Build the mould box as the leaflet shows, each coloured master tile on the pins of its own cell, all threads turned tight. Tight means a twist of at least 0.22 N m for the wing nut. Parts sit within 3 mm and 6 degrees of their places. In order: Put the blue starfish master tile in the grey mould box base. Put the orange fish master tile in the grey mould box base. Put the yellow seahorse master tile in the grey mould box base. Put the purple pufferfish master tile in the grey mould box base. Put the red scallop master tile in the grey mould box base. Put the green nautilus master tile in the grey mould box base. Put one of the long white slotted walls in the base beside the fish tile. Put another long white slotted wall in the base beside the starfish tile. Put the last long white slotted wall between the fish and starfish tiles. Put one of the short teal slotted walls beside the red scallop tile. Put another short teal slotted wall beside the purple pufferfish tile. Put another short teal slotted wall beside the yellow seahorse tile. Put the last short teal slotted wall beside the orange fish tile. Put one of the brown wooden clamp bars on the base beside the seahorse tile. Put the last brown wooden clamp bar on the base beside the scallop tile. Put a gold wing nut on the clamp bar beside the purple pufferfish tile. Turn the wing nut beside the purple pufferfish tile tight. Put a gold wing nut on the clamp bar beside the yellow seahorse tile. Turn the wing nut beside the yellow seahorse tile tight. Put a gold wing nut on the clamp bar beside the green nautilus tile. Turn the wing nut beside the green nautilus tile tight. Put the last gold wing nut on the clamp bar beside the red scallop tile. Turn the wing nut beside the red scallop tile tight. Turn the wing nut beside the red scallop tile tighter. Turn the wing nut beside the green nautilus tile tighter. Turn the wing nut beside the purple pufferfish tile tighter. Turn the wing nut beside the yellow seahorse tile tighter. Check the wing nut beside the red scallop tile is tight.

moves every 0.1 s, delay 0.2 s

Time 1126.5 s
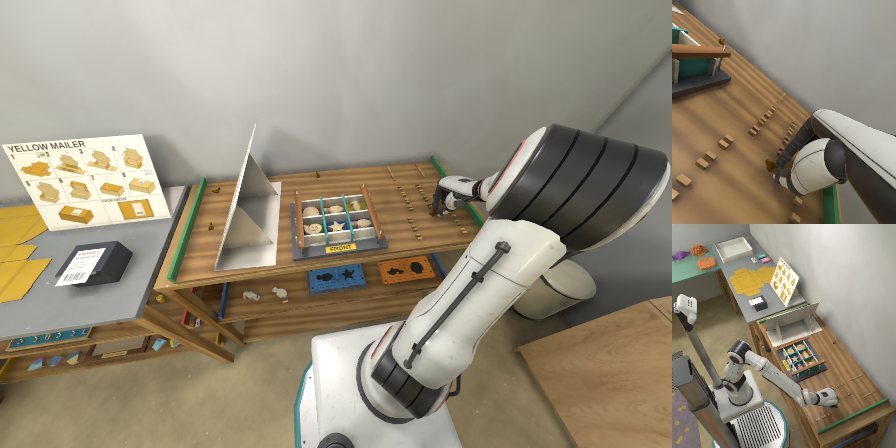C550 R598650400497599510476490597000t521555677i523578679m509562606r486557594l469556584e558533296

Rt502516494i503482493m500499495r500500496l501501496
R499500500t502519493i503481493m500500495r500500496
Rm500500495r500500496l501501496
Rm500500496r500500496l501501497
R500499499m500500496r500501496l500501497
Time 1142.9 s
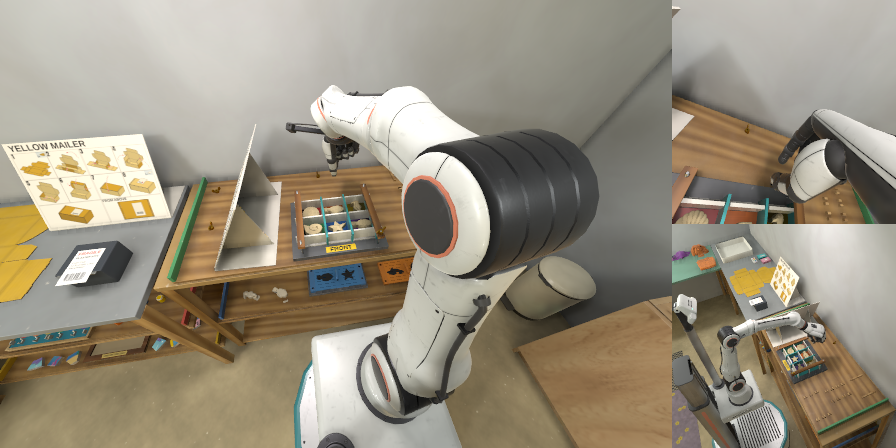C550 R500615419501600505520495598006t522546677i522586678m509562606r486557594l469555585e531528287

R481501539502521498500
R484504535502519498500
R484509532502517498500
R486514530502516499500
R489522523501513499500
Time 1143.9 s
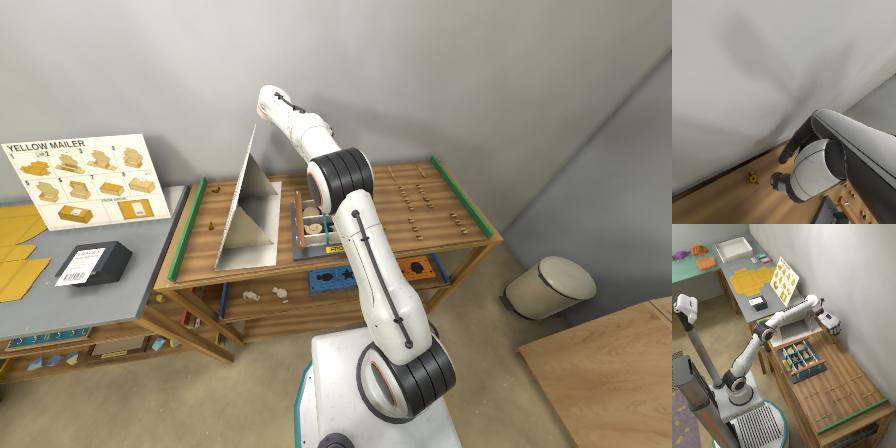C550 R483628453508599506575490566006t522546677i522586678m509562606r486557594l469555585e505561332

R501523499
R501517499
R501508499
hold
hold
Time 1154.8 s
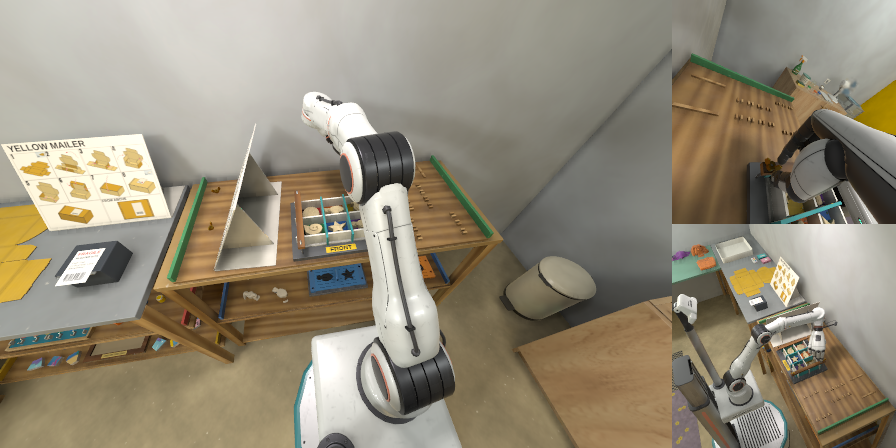C550 R527630414510599495592489463007t522546676i523587678m509563594r486559584l469557576e519550327

Rt500499500m500500503r500500503l500500502
Rm500500503r500500503l500500502
hold
Rm500500502r500499502l501499502
hold
hold
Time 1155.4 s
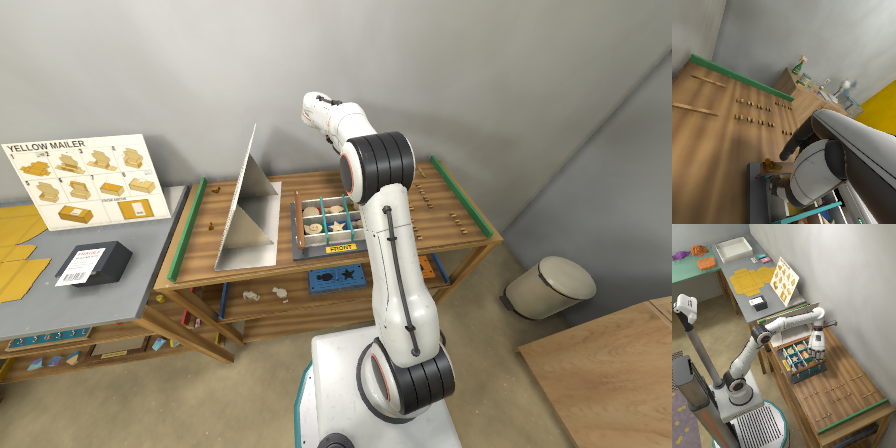C550 R527630414510599496592489463017t521539677i522594678m509562604r486558592l469556583e519550327

R509498508501500501500
R517497516501500503500
R521498514501500504500
R522499507502500503500
R521499498503500503500
R519499490502500503500
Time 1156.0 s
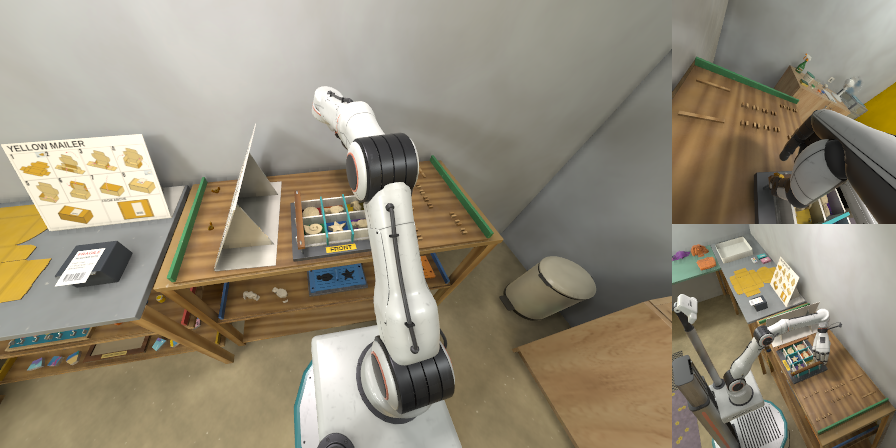C550 R533630420506600496593493463018t521538677i522594678m509562605r486557594l470555585e521552330

R514499484502500503500t501504499
R507500480502500503500t500506499
R497500479t497506499
R489499482
R482499490t495501499
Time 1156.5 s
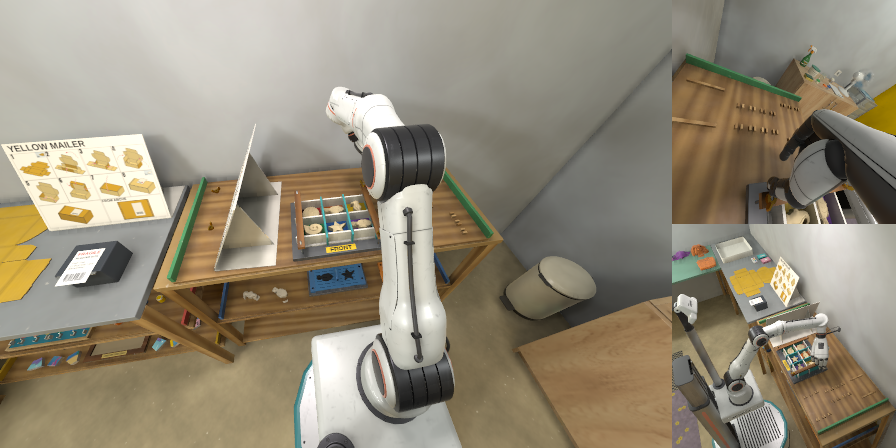C550 R540630414500600500593500463018t525539677i522594678m509562605r486557594l470555585e526545323

R480500498
R482500506t496496501
R486500513t497494501
R495500517t499493502
R503500518t501493501
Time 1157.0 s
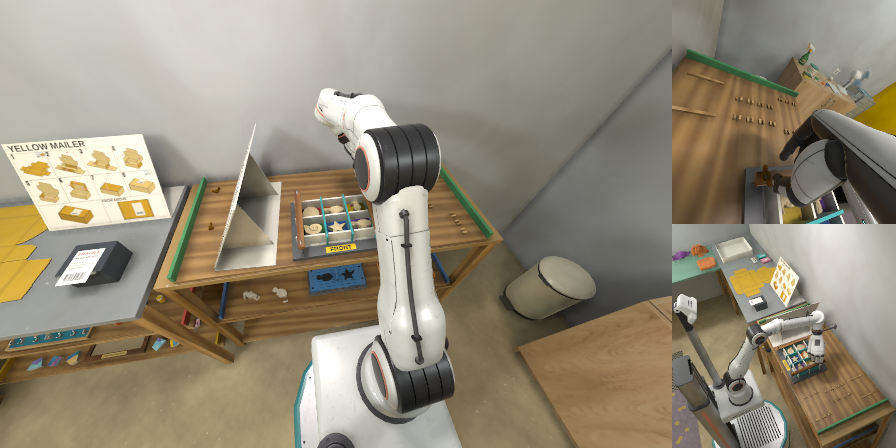C550 R531630412500600500593500463012t519544675i522594678m509562605r486557594l470555585e524544321

R511500514t503494501
R517499509t505497501
R520499501
R519499493t506503500
R515499486t505505499
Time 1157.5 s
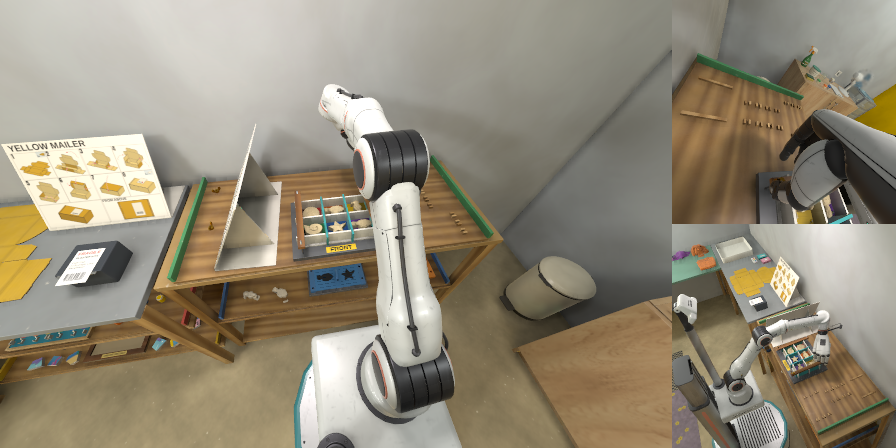C550 R535630420500600499593500463023t518533677i522594678m509562605r486557594l470555585e524549328

R508499481t502508499
R499499480t499508499
R490499482t496508499
R483500488t494505499
R480500495t493501499
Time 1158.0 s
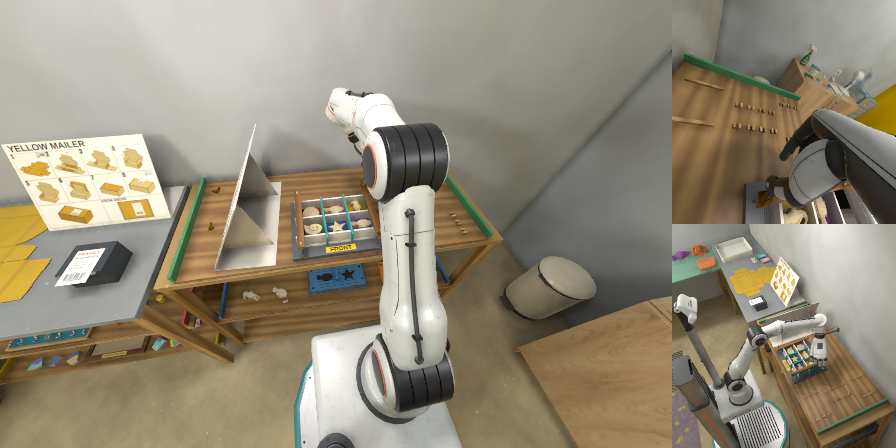C550 R539630412500600501593500463017t527539677i522594678m509562605r486557594l470555585e527544321

R481500504t494497500
R484500511t496494501
R492501516t498492502
R501500518t500491502
R510500516t502493501
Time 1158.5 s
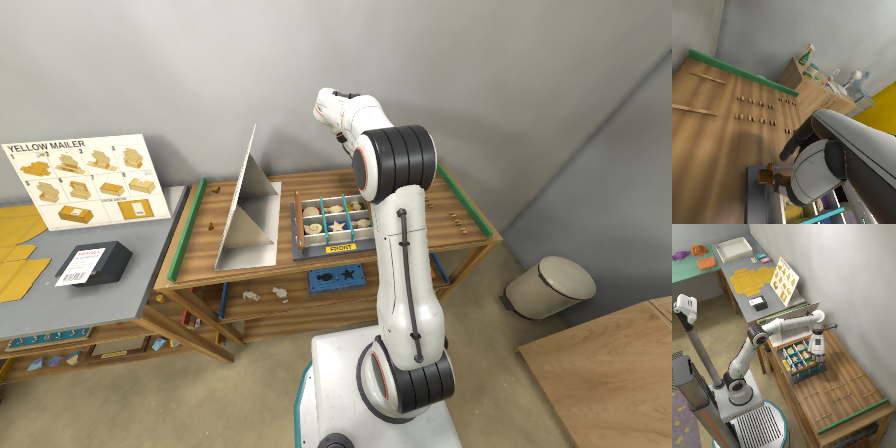C550 R530630414500600500593500463012t518545675i522594678m509562605r486557594l470555585e523545322

R516499511t504495501
R519499503t505498500
R519499494t506502500
R516499487t505505500
R510499482t503508499
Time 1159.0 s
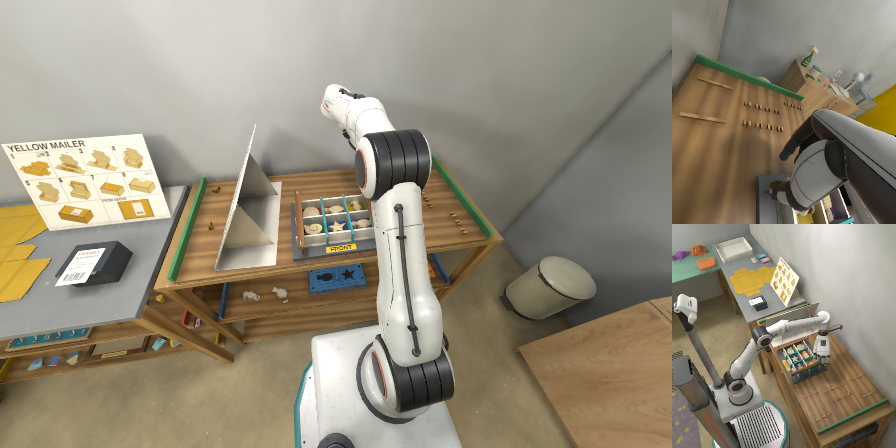C550 R537631419500600499593500463025t519531677i522594678m509562605r486557594l470555585e525549327

R500500480t500509499
R492500480t496508498
R484500486t495506499
R480500493t492503499
R480500502t494499500
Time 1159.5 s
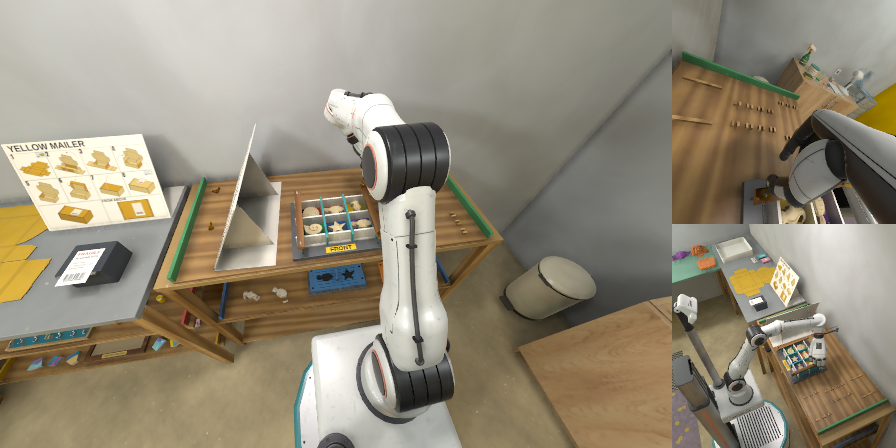C550 R538631411500600501593500463015t527542676i522594678m509562605r486557594l470555585e526543320

R484500510t495496501
R491501516t497493501
R499500518t499492502
R508500516t502492502
R515499513t504494502
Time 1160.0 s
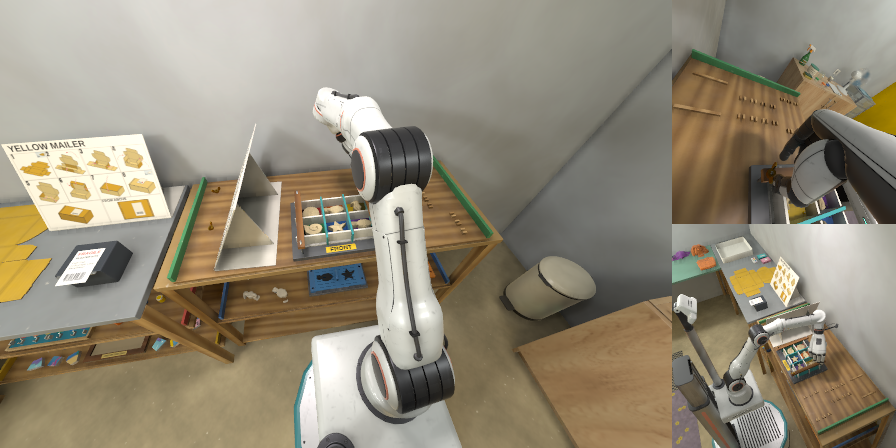C550 R530631415500600500593500463013t517543675i522594678m509562605r486557594l470555585e523546324

R519499505t506497501
R520499496t507501500
R517499488t506504499
R511499483t504507499
R502499480t500508498
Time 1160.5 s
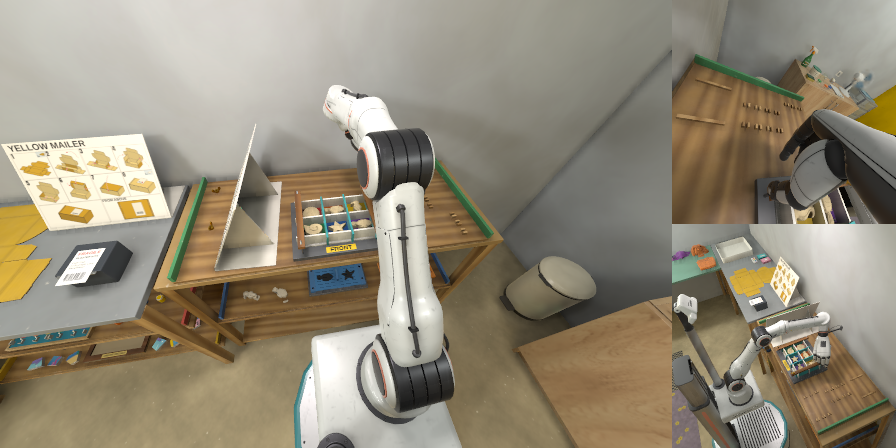C550 R538631418500600500593500463025t522531678i522594678m509562605r486557594l470555585e525548327

R494499480t497508498
R486499485t495507499
R481500492t494502500
R480501501t494499500
R483501509t495495501
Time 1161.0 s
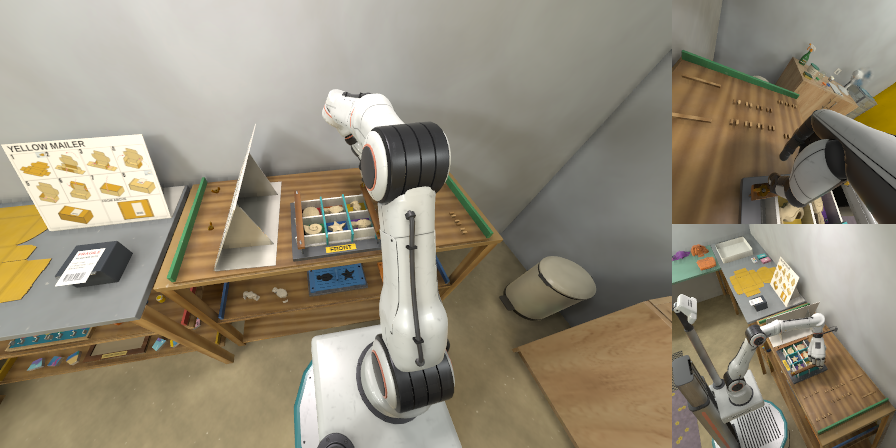C550 R536630410500600501593500463012t525544675i522594678m509562605r486557594l470555585e526543320

R490500515t497493501
R497500518t499491502
R506500517t501492502
R512499514t503494502
R511499508t505497501
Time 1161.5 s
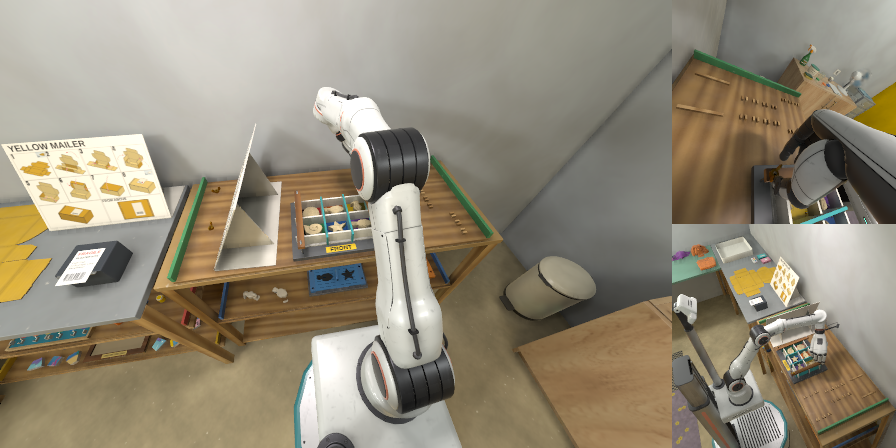C550 R531631417500600499593500463017t516540676i522594678m509562605r486557594l470555585e523548325

Rt507500500
Rt508503500
Rt507505499
R502497500t504506499i500496500
R502491499t501505499i500494500
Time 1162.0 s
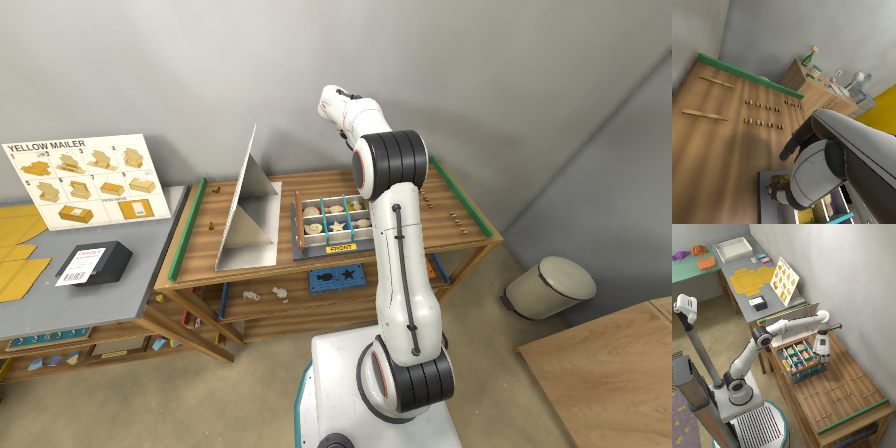C550 R533631420500600500593500463025t520532678i522594678m509562605r486557594l470555585e524550328

R501483498i500494499
R498473497500499500500t499508498r500500499
R493466495500497500500t500510498i501494498m500500497r500501497l500501498
R485461491500493499500t500509499m500500496r500500496l501500496
R477458486500490499500t500498501i500501501m499500501r500500501l500500501
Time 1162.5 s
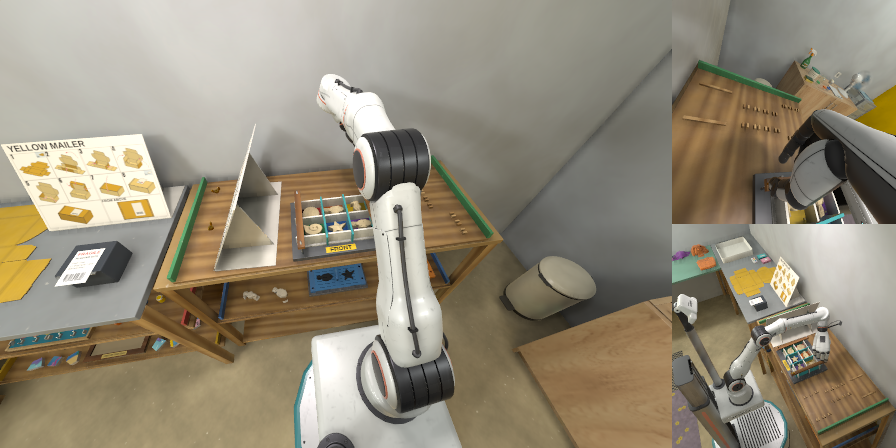C550 R533622419500600500593500464014t522539676i522587678m509562605r486557593l470555584e524549326

R470458482499488498500t499500501
R466458480499486498500t499502501
R465459480500485498500t500501500i500499500m500500501
R465458480500485499500t501507498i501492498m500500498r500500498l501500498
R467461481499487499500t500502500i499500500m500500501r499500500l501500500
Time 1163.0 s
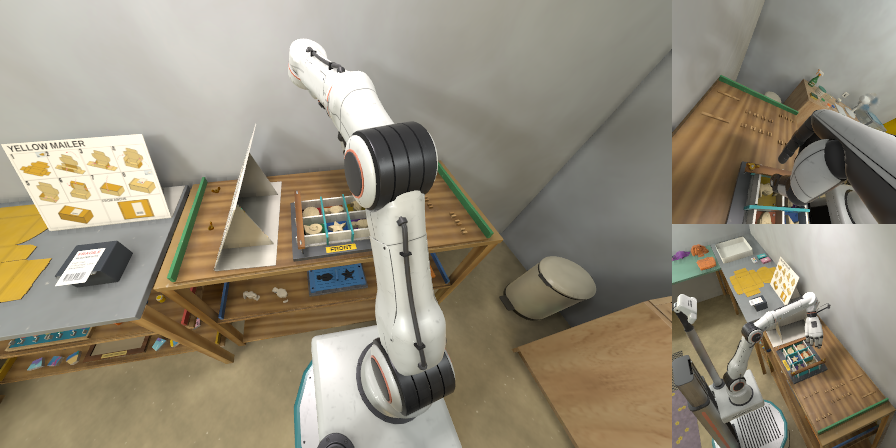C550 R518599411503600500599497486009t521544677i522587678m509562605r486557594l470556585e520541315

R470464482499487499500m500500501r500500501
R474469484499489499500l500500501
R479475487499491499500
R485482491500493500500i500501500
R491488494500496501500
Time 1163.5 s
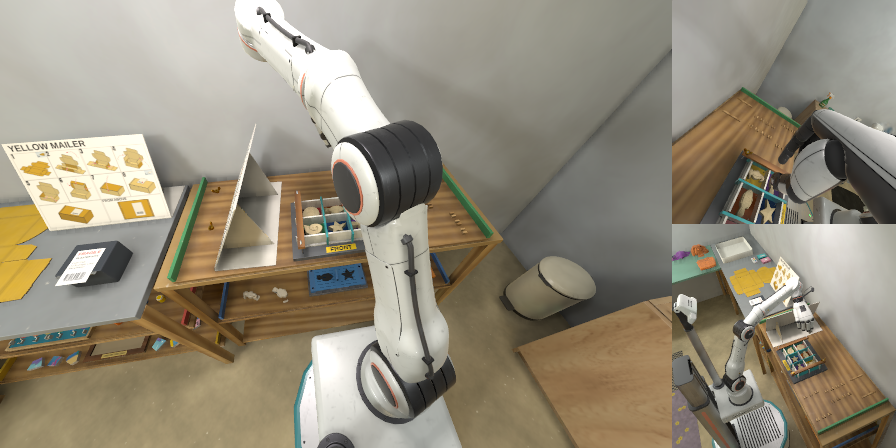C550 R501580402505600501599495510006t521546677i522586678m509562605r486557594l470556585e517536305

R496493496500498501500
hold
hold
hold
B500501500
R501499499 B500506500
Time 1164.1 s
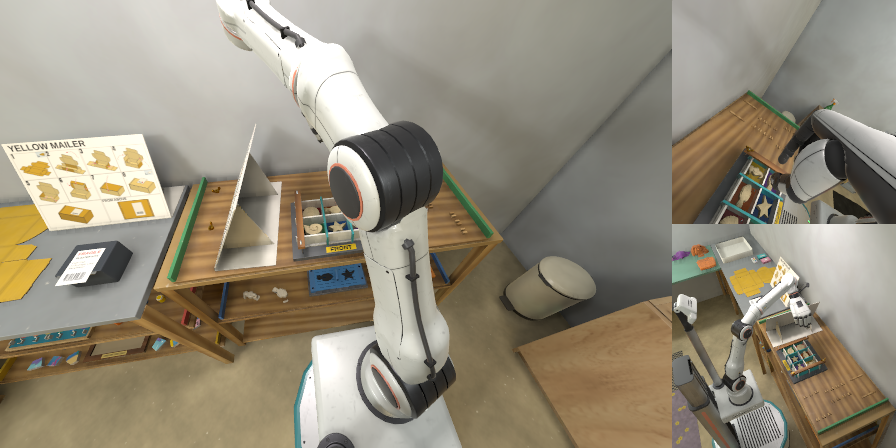C550 R497575400505600501599495516006t521546677i522586678m509562606r486557594l470556585e516536303

B500517500
B500529500
R498499499500500499500 B500541500
B500550500
B499557500
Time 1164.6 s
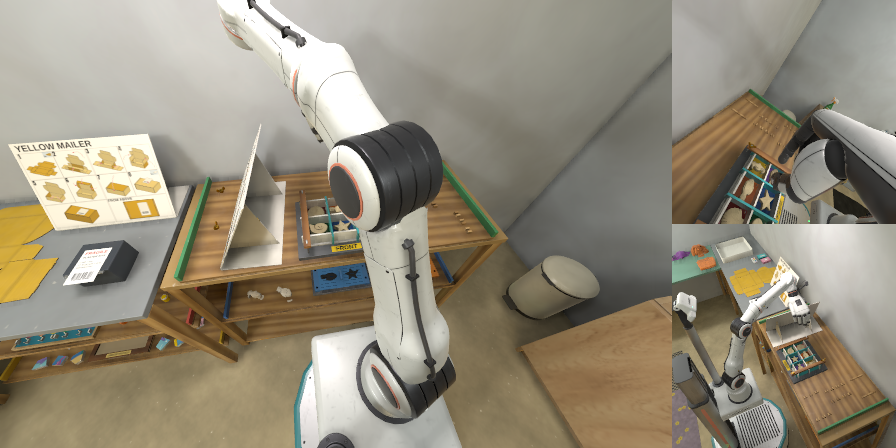C550 R497575400504600501599496516006t521546677i522586678m509562606r486557594l470556585e515536303

B499560500
B500563500
B500564500
R501500499 B499562500
B499554500
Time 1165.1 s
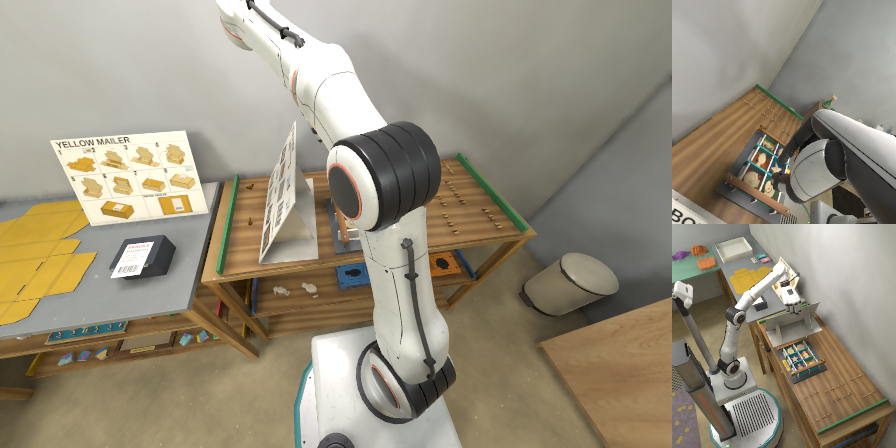C550 R497575400505600501599495516006t521546677i522586678m509562606r486557594l470556585e516536304

B500548500
B500539500
B500528500
B500516500
hold
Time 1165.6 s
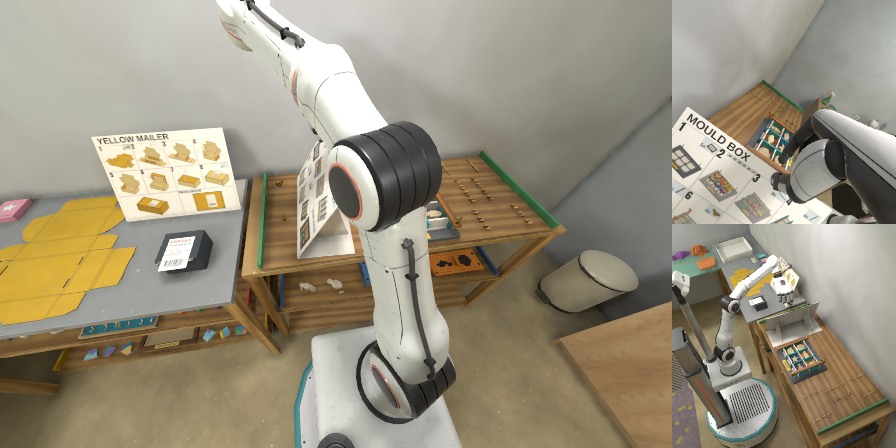C550 R497575400506600501599494516006t521546677i522586678m509562606r486557594l470556585e516536303

R502499499
hold
hold
R495504497500501499500
R491510494500501498500
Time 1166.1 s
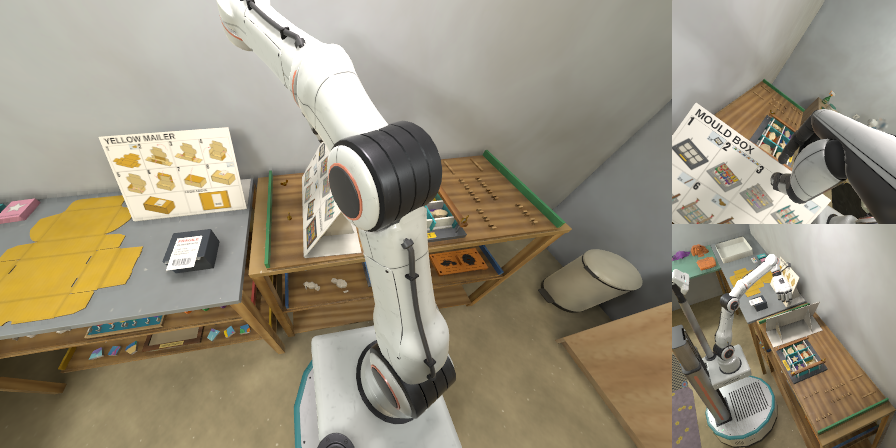C550 R497575400505600501599495516006t521546677i522586678m509562606r486557594l470556585e516536303

R486517493500501497500
R482523492501502498500
R477532493500501498500
R475537493500500499500
R473542493
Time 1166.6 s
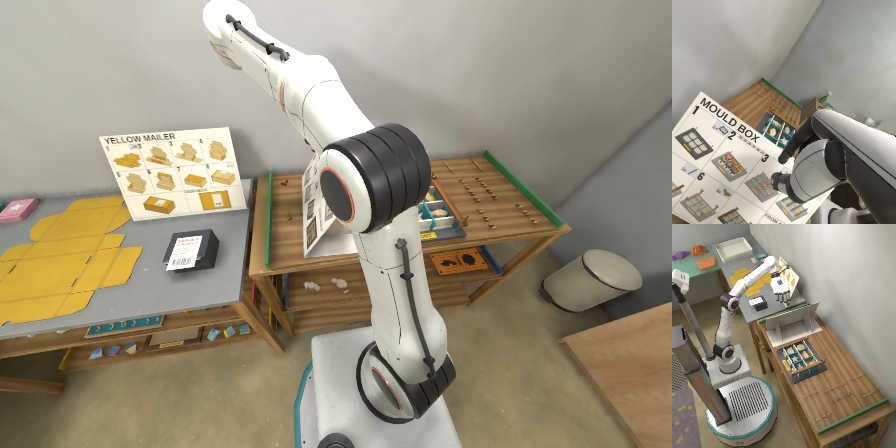C550 R491583397509600501599491514006t521546677i522586678m509562606r486557594l470556585e513537303

R473543494
R472545494
R471545494
R471545494500500501500
R472544494
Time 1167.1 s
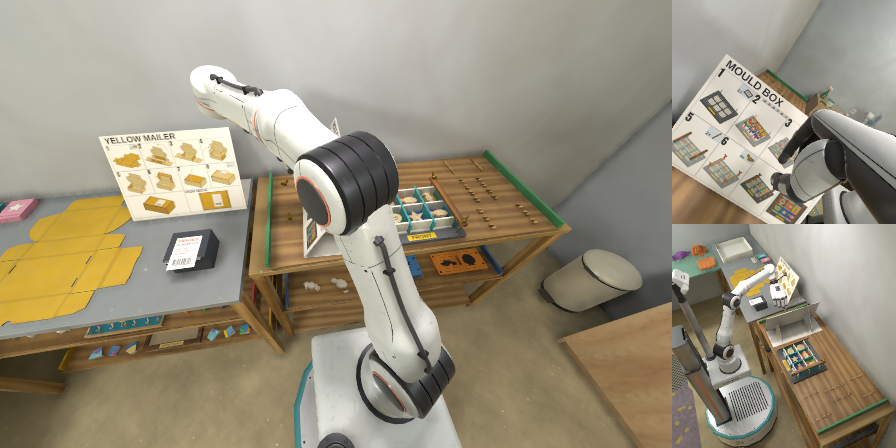C550 R476606394511599501598489513006t521546677i522586678m509562606r486557594l470556585e505541306

R474543494500500501500
R478540495
R484535496
R490529497
R496521499
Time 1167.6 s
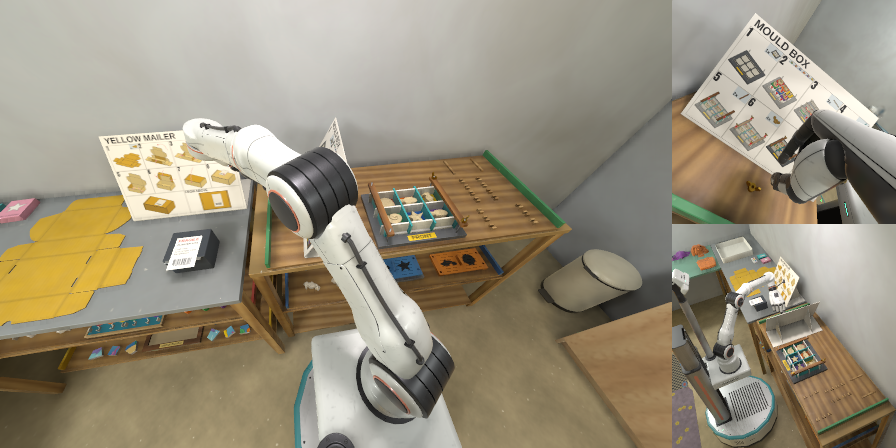C550 R461631391512599501598488513006t521546677i522586678m509562606r486557594l470556585e494549311

R499514500
R501507499
hold
hold
R501498500
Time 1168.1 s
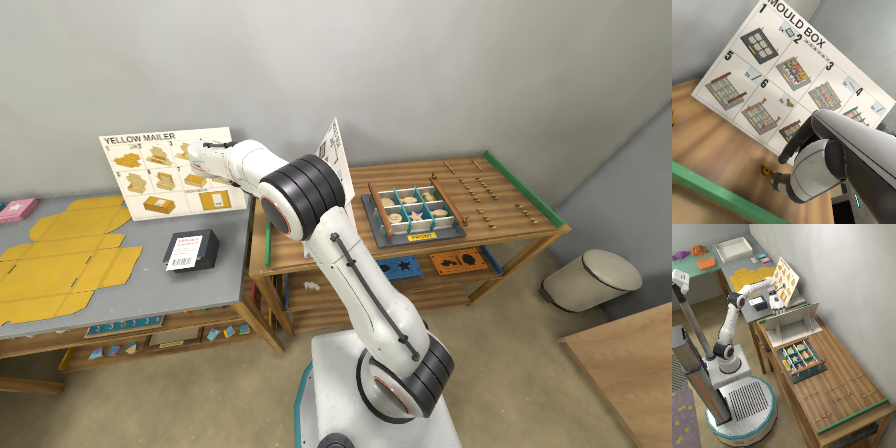C550 R458643390511599501599489513006t521546677i522586678m509562606r486557594l470556585e491552312

R501500500500501500500
R503504499500502500500
R505508498500503500500
R505511499
R503512499
